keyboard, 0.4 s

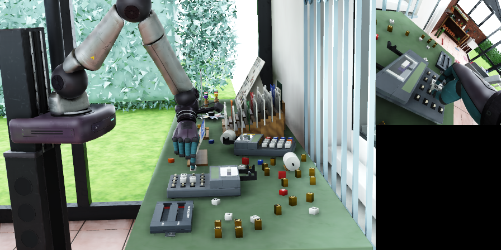R -8 427 1443, -1 99 -15, -4 -15 -99, 6, tips 15 31 124, 16 59 125, 6 45 63, -10 42 56, -22 41 51. Base. Camera 501, -1 21 98, 100 5 0

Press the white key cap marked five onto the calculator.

> a1 f17 w2 e1 x6 thumb 0 5 -2 index 1 -6 -2 ring 0 1 0
